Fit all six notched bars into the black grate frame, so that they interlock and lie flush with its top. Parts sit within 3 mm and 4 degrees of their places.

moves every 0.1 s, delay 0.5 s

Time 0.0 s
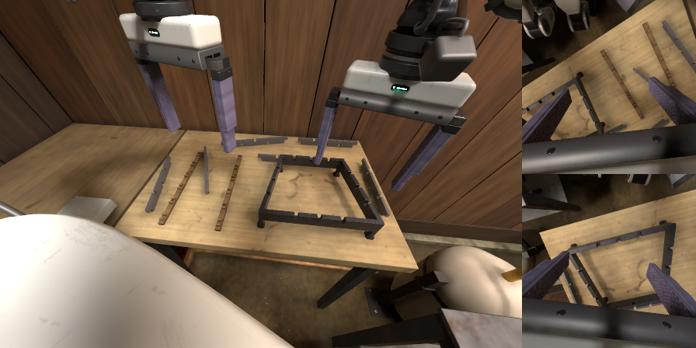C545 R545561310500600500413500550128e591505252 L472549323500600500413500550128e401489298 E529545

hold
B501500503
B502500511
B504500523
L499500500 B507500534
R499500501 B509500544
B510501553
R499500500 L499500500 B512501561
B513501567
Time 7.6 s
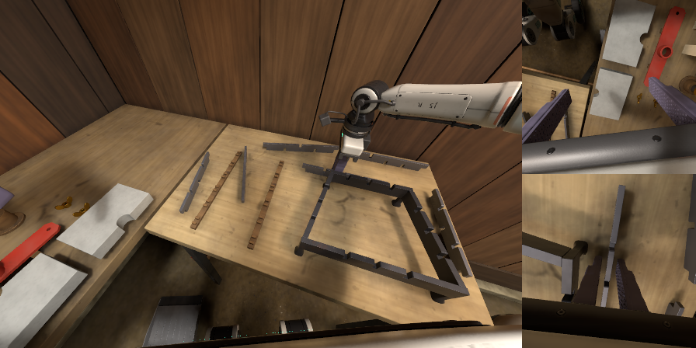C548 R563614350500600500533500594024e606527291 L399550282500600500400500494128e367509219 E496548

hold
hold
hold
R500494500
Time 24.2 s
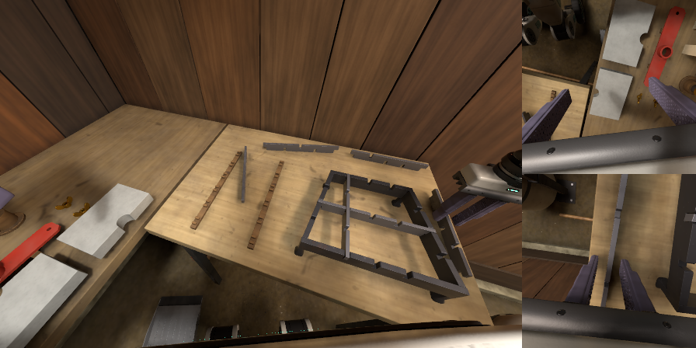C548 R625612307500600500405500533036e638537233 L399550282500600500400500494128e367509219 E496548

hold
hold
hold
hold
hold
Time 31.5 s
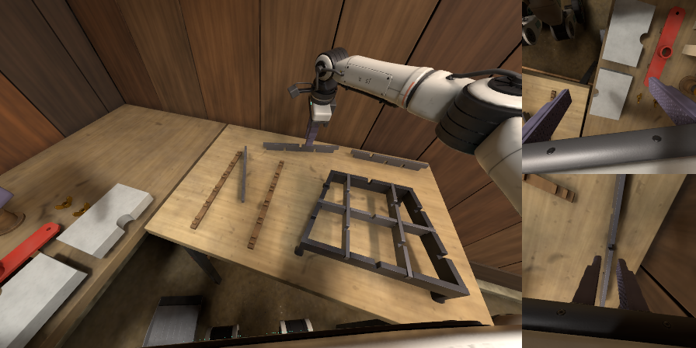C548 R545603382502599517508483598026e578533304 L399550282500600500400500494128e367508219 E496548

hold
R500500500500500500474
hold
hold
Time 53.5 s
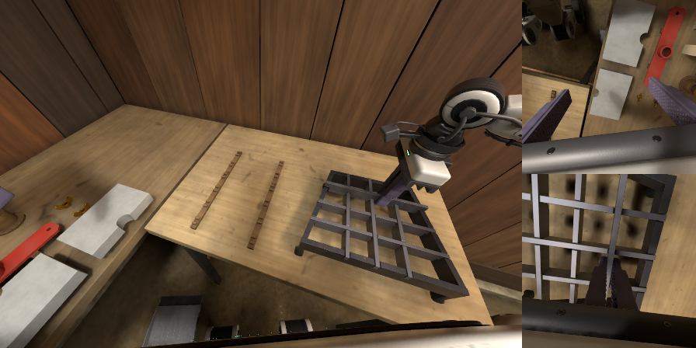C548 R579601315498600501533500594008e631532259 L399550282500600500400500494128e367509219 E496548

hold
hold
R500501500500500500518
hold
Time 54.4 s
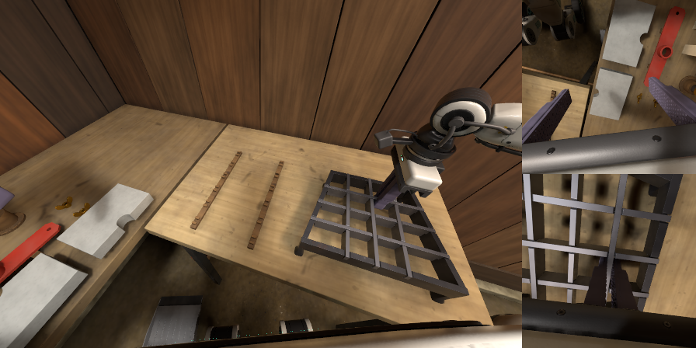C548 R579604315499600501533500594008e631533260 L399550282500600500400500494128e367509219 E496548

hold
R500494499
R500487499
R500475500
R502464500
R510458497
R519455494499500500540
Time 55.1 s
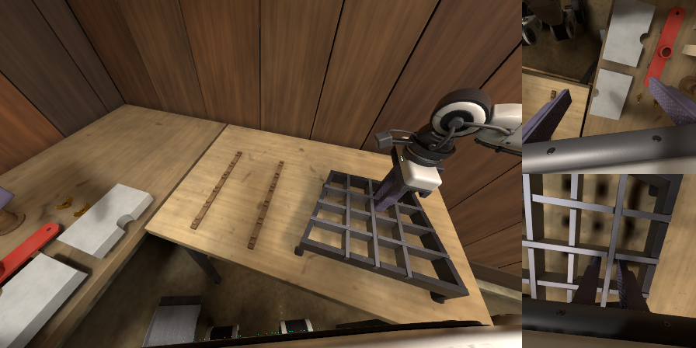C548 R579604315499600500533500594026e631533260 L399550282500600500400500494128e367509219 E496548

R531456490499500500540
R539460487500500500540
R541469487500500499532
R537480488
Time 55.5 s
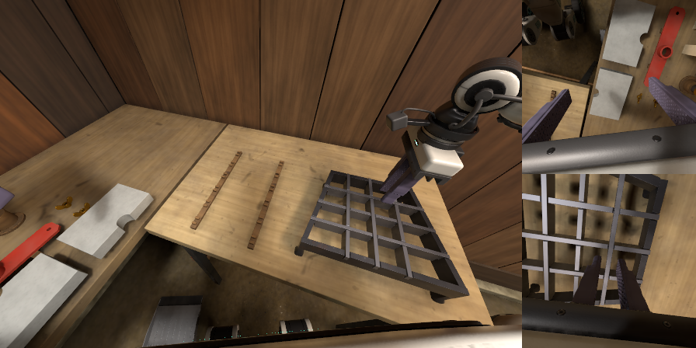C548 R580592315499600501533499594026e631531260 L399550282500600500400500494128e367509219 E496548

R527491492
R517498495
R508500497
hold
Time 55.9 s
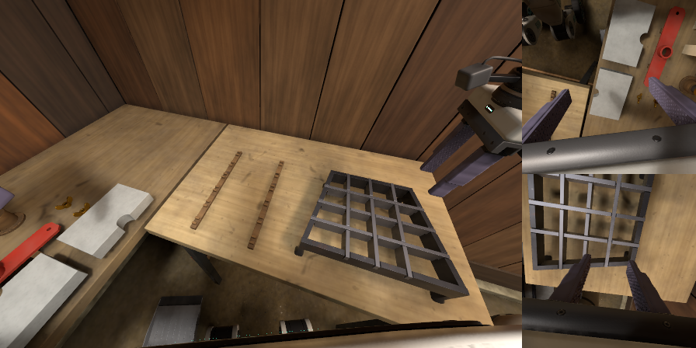C548 R594573310499600501533499594069e634530252 L399550282500600500400500494128e367509219 E496548

hold
hold
hold
hold
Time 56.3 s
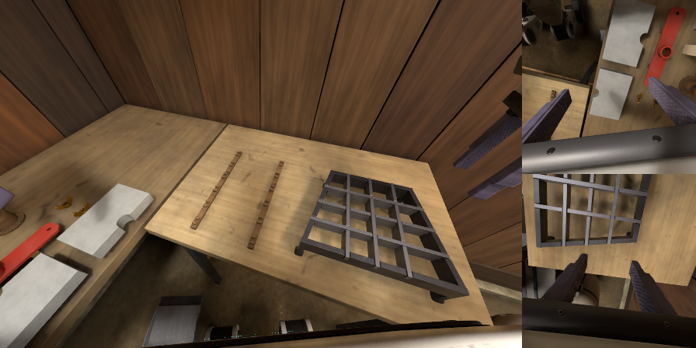C548 R605569306499600501533500594070e636531245 L399550282500600500400500494128e367509219 E496548

hold
hold
hold
hold
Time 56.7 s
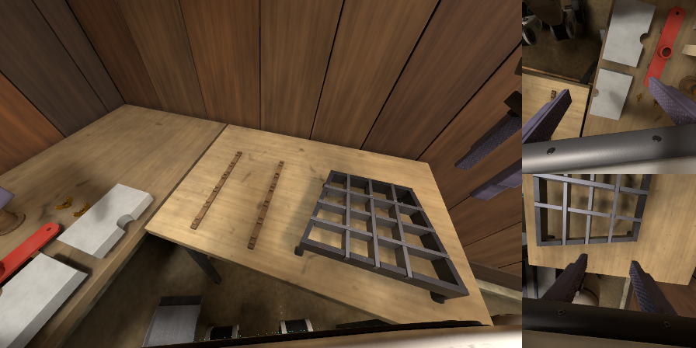C548 R605569306500600500533500594070e636531244 L399550282500600500400500494128e367509219 E496548

hold
hold
hold
hold
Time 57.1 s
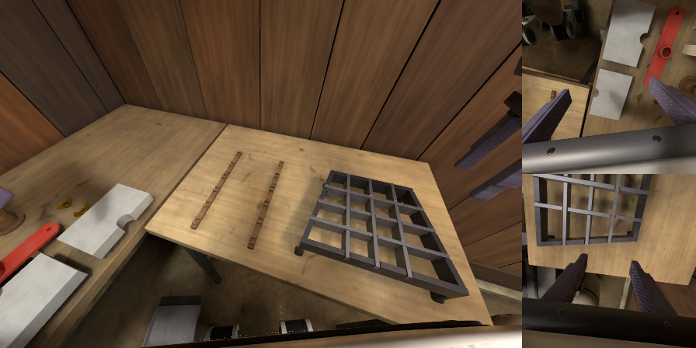C548 R605569306500600500533500594070e636531244 L399550282500600500400500494128e367509219 E496548

hold
hold
hold
hold
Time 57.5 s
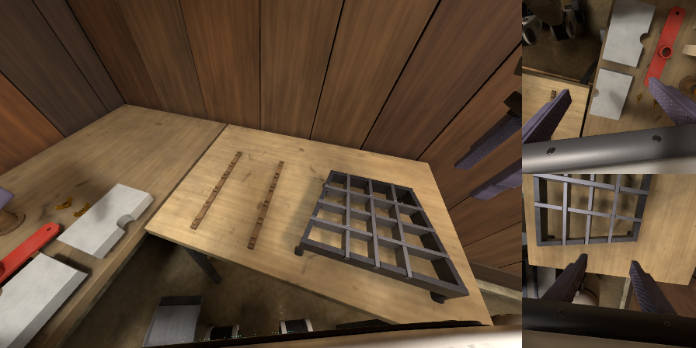C548 R605569306500600500533500594070e636531244 L399550282500600500400500494128e367509219 E496548

done
